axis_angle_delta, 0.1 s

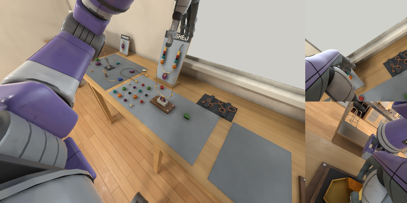R 403 -329 36, 2 -1 -100, -97 25 -2, 16, tips 17 25 107, 17 69 108, 6 43 74, -10 40 66. L 468 205 314, 0 0 -100, -100 0 0, 96, tips 15 12 123, 21 -106 124, 4 -106 125, -13 -107 122. Base. Head 40 46. Camera 161 52 392, 54 45 -71, 64 -77 0

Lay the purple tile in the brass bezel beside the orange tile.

right gripper: 1.7; thumb: 0.0 0.0 0.0; index: 0.0 0.0 0.0; middle: 0.0 0.0 0.0; ring: 0.0 0.0 0.0
left gripper: 8.6; index: -0.4 0.0 0.0; middle: 0.0 4.3 -1.2; ring: 0.0 3.3 -0.2
base: 0.0 0.0 0.0
